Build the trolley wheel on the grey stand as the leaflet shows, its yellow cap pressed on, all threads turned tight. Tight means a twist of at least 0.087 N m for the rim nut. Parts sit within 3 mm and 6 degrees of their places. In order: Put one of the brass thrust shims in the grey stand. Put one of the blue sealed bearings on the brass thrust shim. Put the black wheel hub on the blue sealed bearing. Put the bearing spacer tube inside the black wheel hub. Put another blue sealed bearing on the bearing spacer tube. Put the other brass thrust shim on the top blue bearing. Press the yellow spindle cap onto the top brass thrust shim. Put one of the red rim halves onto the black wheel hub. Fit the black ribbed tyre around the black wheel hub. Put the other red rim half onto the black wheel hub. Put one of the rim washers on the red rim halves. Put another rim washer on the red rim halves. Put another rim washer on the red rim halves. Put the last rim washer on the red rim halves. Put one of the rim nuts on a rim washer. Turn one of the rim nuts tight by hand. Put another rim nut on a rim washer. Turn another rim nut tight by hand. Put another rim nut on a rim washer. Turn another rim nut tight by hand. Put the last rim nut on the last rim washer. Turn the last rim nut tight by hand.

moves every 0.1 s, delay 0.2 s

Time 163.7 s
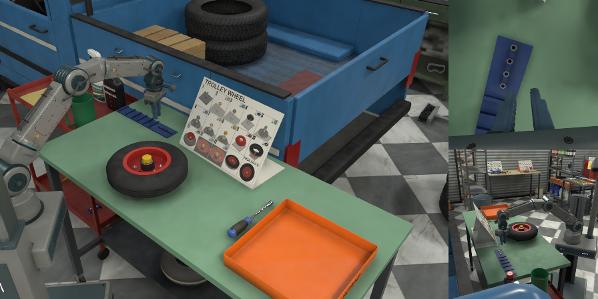C535 R432750667500600498475498403018e373679604

R500518507501497499500
R500508502
hold
hold
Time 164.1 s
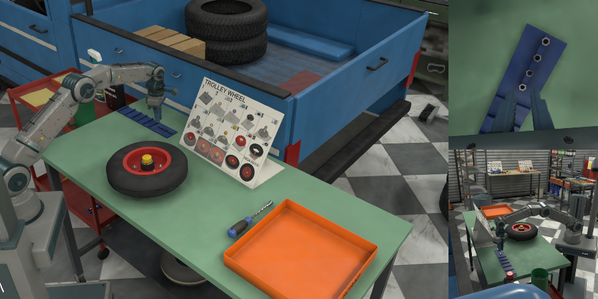C535 R432758672500600499482499402018e374685607

R500500499
hold
hold
hold
R500504500
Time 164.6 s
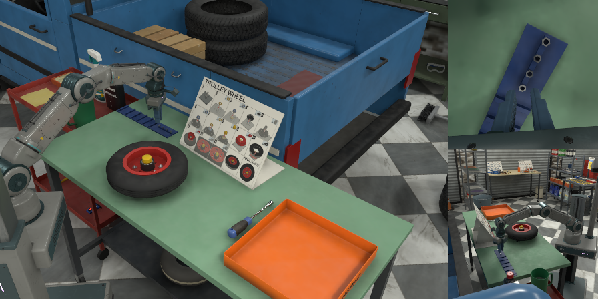C535 R432758672500600499482499402018e374685607

R500509501499501500500
R500513501e499507506
R500513501500501500500e498505505
R500511499
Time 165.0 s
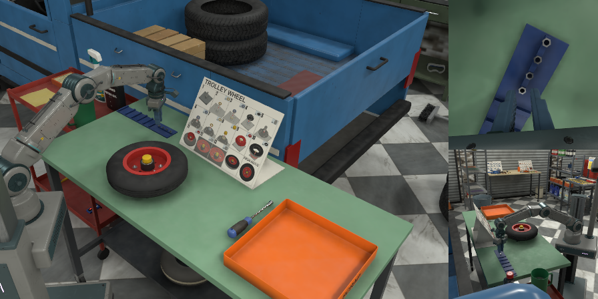C535 R432761672500600498481498402018e374686608

R500508499
hold
hold
R500500500500500500482
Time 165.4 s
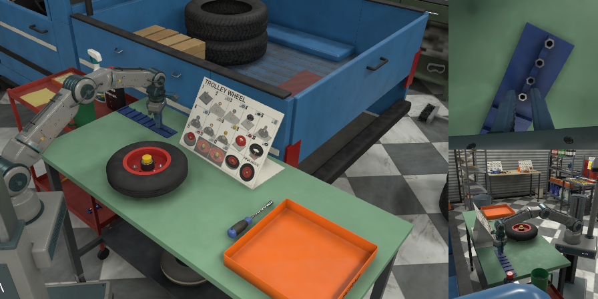C535 R432764672500600499480499402018e374687609

hold
hold
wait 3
R500492499
R500482498
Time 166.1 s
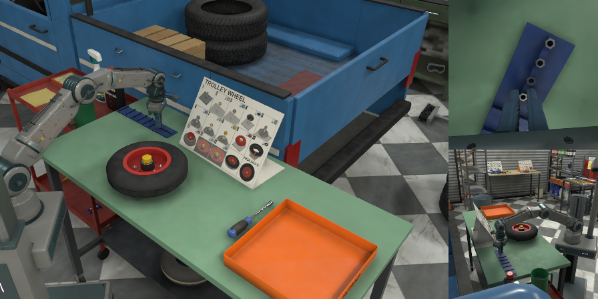C535 R432764672500600499480499402009e374687609

R499466491
R497456480
R495454463500501500500
R493460449
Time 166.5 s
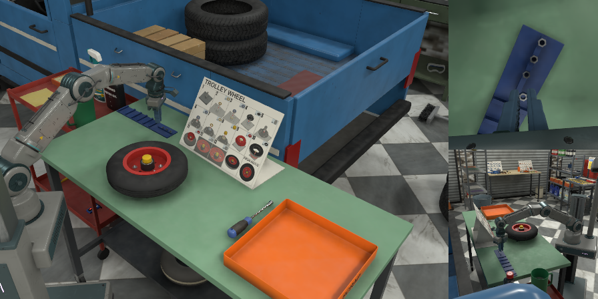C535 R432753668500600499480499402009e372680605

R492471439
R491479435499501501500
R491486433
R491489432
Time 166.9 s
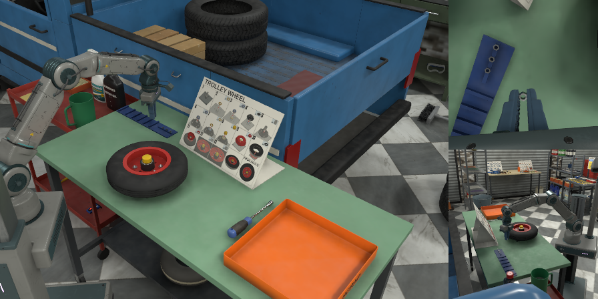C535 R429739642500600499478499402009e365660589

R491491431500501500500
R491492431
R490493432499501500500
R491494432499501501500
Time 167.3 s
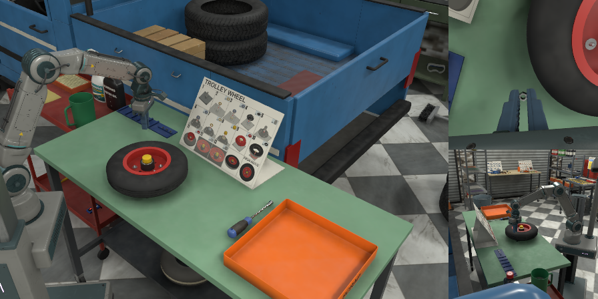C535 R425736614500600500478500403009e357647572

R491499434
R492506438500501500500
R493515451
R495520466499501500500
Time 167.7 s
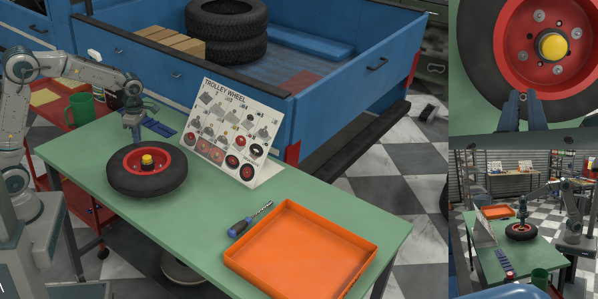C535 R422736591499600500476500403009e349641558

R498520482
R500515492
R500508498
hold
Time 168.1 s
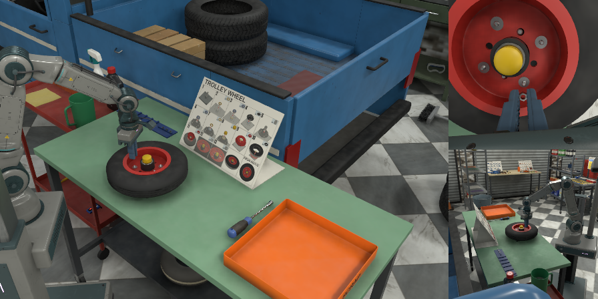C535 R421743581499600499476499403009e349641556

hold
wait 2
R500506500
R500513500
R500516501
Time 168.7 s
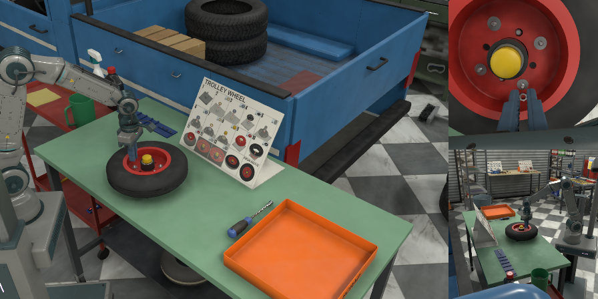C535 R421744581499600499476499403009e350641556

R500514501
R499510500501500500500
R500507500
R500505500
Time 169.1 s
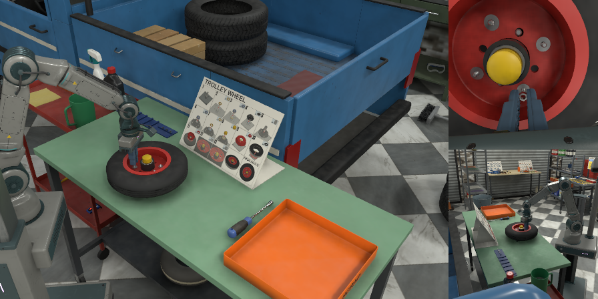C535 R421750581499600499476499403009e352642558

R500505500
hold
hold
R500501500499524500500
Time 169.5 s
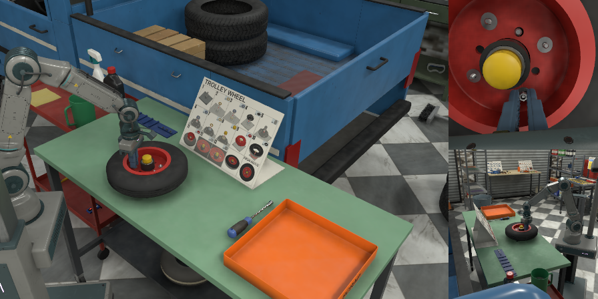C535 R421752581499600500476500403009e353642558

R500501499499547500500
R500501499500559500500e497501511
R500501499500560500500
R500501500499560500500
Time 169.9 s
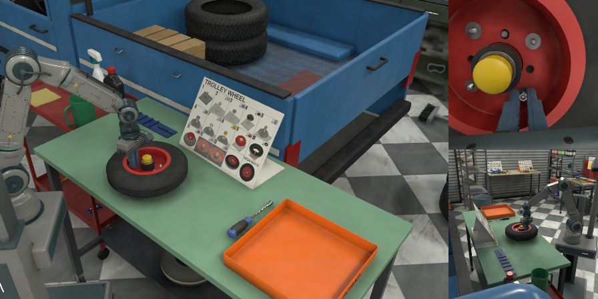C535 R421752581500600500439499421009e352642560

R500501500499560500500
R500501499500560500500
R500501499500560500500
R500501499500560501500
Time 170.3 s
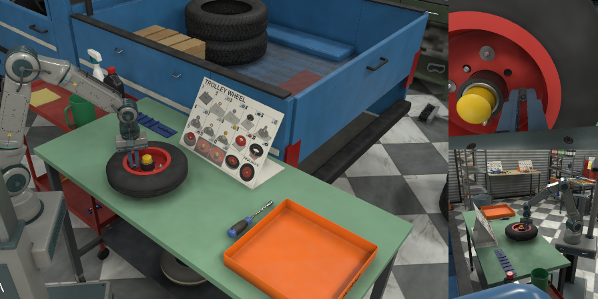C535 R421752581500600500400500504009e350643564

R500501500500560501500
R500501500500560500500
R500501500500560500500
R500501500500560500500e495505517
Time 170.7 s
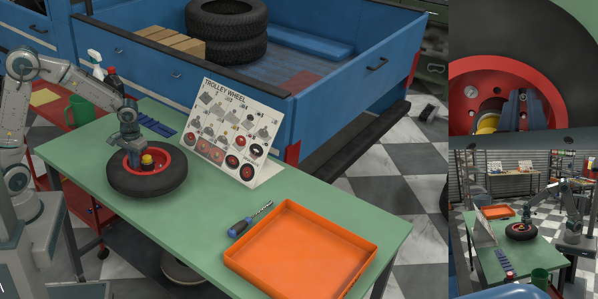C535 R421752581500600500429500570009e349644568

R500501500500560501500
R500501500500560500500
R500501500500560500500
R500501500500559500500
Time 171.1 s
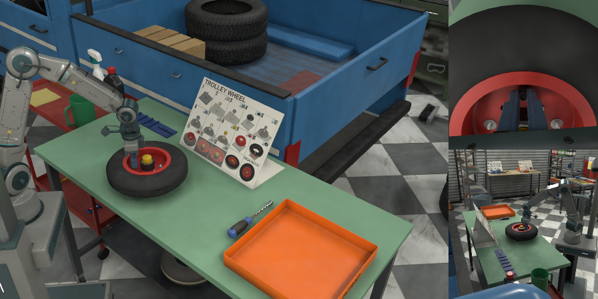C535 R421752581499600500505500600009e347646575

R500501500499559500500e494511526
R500501500499560500500
R500501500500560500500
R500501500500560500500
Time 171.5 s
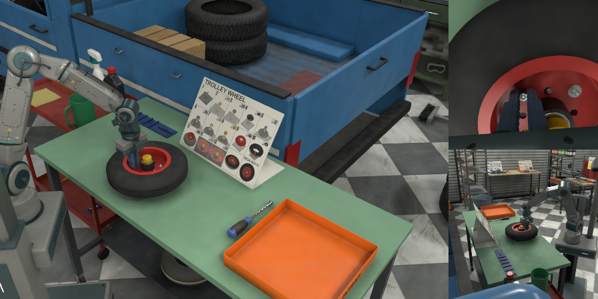C535 R421752581500600499584501554009e344649584

R500501500500560500500
R500501500500560500500e495522533
R500501500500556500500
R500501500500536500500
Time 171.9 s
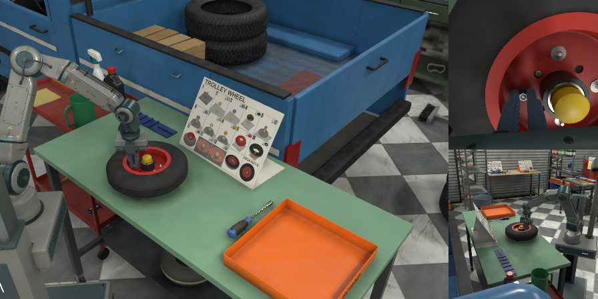C535 R421752581500600500599500483009e342656596

R500501500500515500510
R500501500500502500506
R500501500499496500500
R500501500500475500500
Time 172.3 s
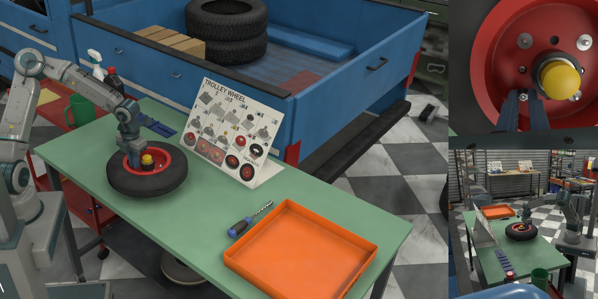C535 R421752581500600500582500443019e341660601

R500501500500453500500
R500500499500441500500
R500499500500438500500
R500499500500438500500
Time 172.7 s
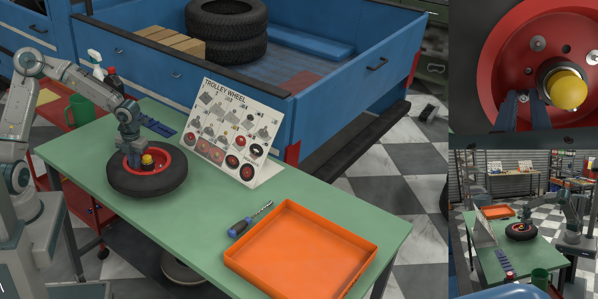C535 R421752581500600500599500483015e343654593

R500499500500438500500
R500500500500438500500
R500500500500438500500
R500500500500438500500
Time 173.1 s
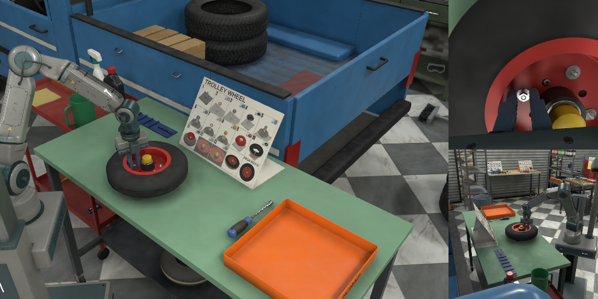C535 R421752581500600500576500565015e346648581

R500500500500438500500
R500500500500439500500
R500500500500439500500
R500500500500438500500
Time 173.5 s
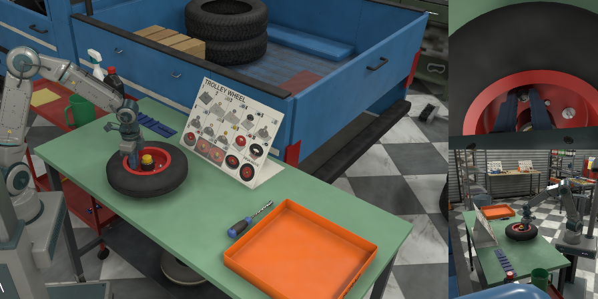C535 R421752581500600500499500600015e348645572

R500500500500438500500
R500500500500438500500
R500500500500438500500
R500499500500438500500
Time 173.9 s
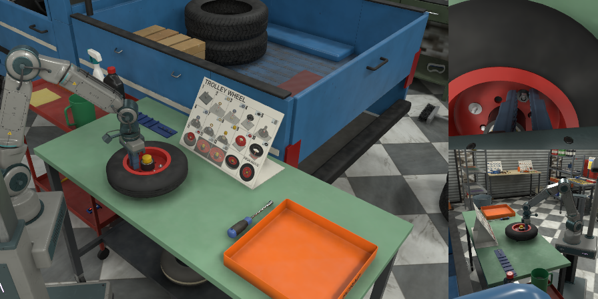C535 R421752581499600500417500555015e350643566

R500500500500438500500
R500500500500438500500
R500500500500438500500
R500500500500438500500
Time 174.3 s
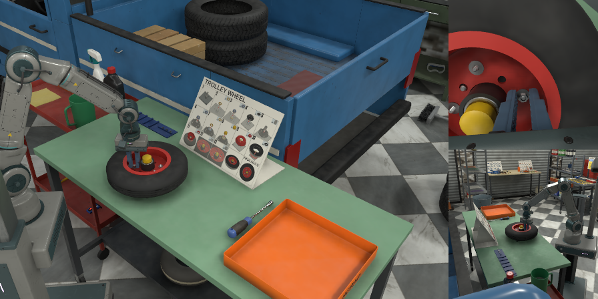C535 R421752581499600499402499482015e352643562

R499500500500438500500
R500500500500438500500
R500500500501442500500
R500500500501463500500
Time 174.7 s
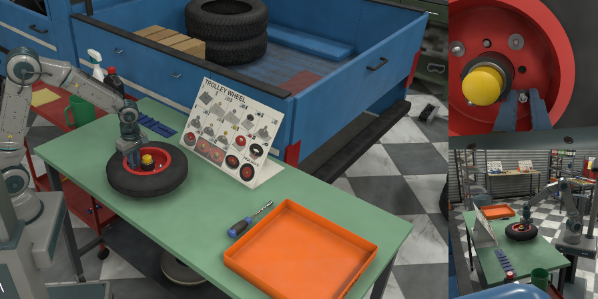C535 R421752581499600499451499413015e353642559

R499500500500485500500
hold
R500500500
R500500500500500500485
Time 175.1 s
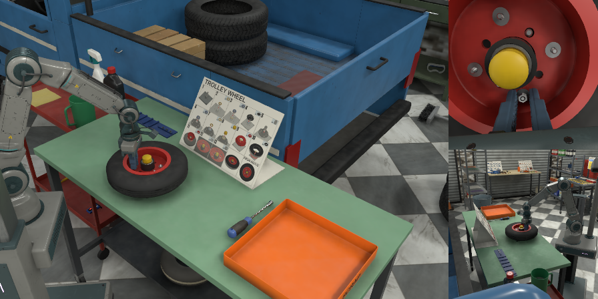C535 R421752581499600499493499400015e353642558

hold
R500500500
hold
R500500500500504500500
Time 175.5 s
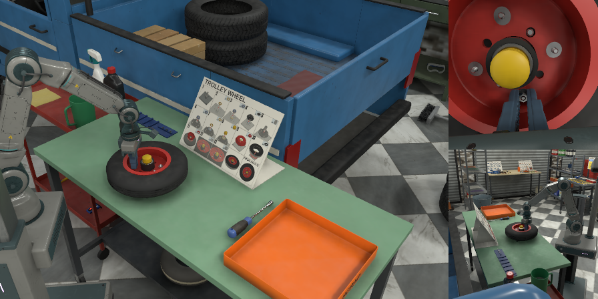C535 R421752581499600499493499400009e353642558

R500500500500525500500e497500506
R500500500500547500500
R500500500500560500500
R500500500500562500500
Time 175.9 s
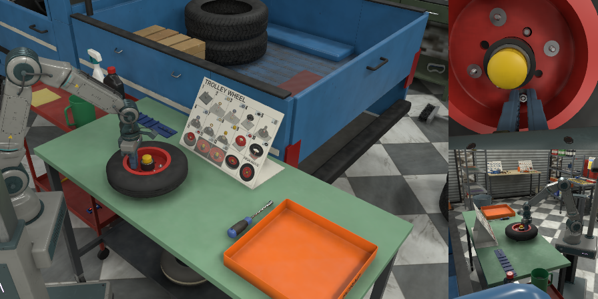C535 R421752581499600499471499404009e353642560

R500500500500562500500
R500500500500562500500
R500500500500562500500
R500500500500562500500
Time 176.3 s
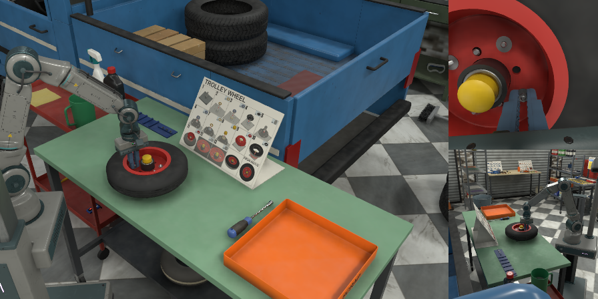C535 R421752581499600500408499460009e352643563

R500500500499562500500
R500500500499562500500
R500500500500562500500
R500500500500562500500e495503515
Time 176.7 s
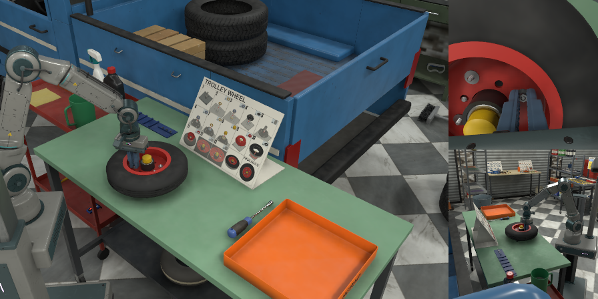C535 R421752581500600499416500554009e350644567

R500500500500562500500
R500500500500562500500
R500500499500562500500
R500500500500562500500e494506521
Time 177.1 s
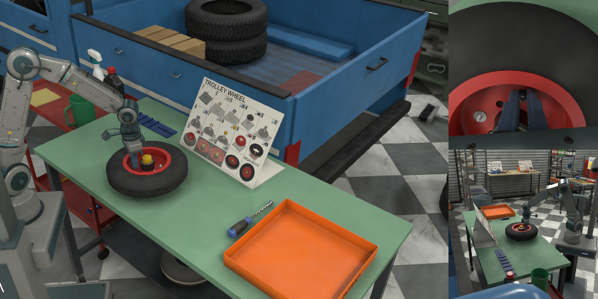C535 R421752581499600499477501597009e348645573

R500500500500562500500
R500500500500562500500
R500500500500561500500
R500500500500561500500
